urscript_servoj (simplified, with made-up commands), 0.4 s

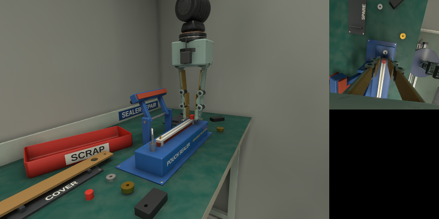R joints 14 39 122 -1 19 -103, 650 -154 100, 0 0 -100, -100 0 0, 31. Torso joints 166. Camera 404 424 257, 52 -82 -23, -85 -53 -3
servoj([0.2409, 0.6839, 2.1318, -0.0113, 0.3250, -1.7989])
rq_move(210)
set_torso([0.166])

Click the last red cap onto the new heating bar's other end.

servoj([0.2407, 0.6629, 2.1295, -0.0118, 0.3490, -1.7984])
